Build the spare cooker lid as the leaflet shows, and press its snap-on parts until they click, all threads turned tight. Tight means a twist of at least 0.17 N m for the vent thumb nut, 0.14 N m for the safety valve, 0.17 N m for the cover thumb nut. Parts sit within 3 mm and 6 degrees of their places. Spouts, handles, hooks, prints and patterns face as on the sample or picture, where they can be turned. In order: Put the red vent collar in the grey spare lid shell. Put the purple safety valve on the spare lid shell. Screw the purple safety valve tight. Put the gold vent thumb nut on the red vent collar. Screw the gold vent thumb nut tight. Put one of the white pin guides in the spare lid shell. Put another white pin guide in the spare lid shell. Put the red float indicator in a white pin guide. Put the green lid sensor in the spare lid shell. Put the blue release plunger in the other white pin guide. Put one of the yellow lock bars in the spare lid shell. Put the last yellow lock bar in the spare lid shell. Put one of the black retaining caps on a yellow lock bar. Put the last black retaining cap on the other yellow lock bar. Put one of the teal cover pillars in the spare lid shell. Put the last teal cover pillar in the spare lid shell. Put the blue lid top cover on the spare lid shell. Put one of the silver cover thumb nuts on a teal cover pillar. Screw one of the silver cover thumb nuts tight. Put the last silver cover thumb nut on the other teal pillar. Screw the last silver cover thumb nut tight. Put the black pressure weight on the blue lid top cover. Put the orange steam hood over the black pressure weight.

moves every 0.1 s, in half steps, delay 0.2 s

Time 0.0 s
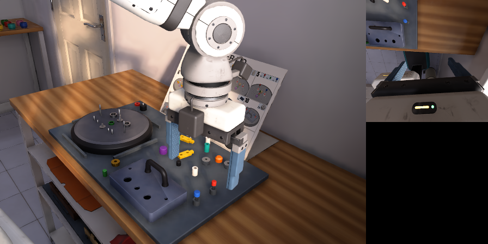C529 R514580351500600499578499437110e432484327

hold
B498500504
B494500516
B490500534
B485500552
R500500503 B480499570
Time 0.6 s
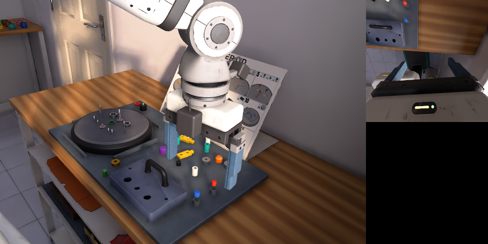C529 R512580351500600499579500439110e430484326

R498500501 B476499584
B475499593
R498500501 B476500599
B477499602
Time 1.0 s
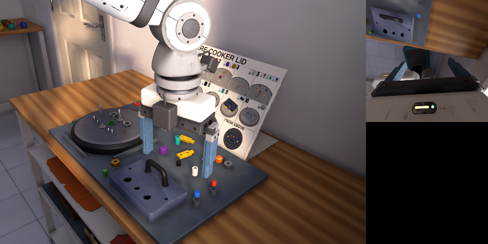C529 R500580358500600499587500452110e423484320

B480498598
B484499587
B488497570
B492496548
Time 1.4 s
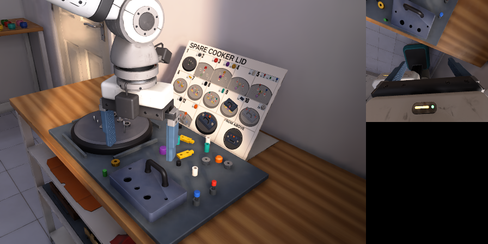C529 R482580367500600499595499470110e415484315

R503500498 B498497531
B502496526
B505496533
R502500499 B509496547
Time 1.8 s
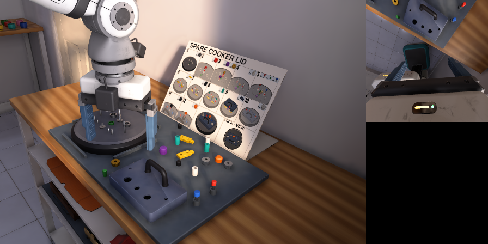C529 R476580372500600499597499477110e412484314

B512497562
B515497579
R500500500 B517498593
R498500501 B519499606
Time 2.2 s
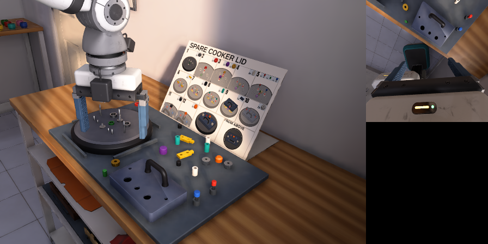C529 R469580383500600499599500487110e411484320

R497500502 B520499616
R500500500500498500500 B520500621
R500500500 B521502622
B520503617
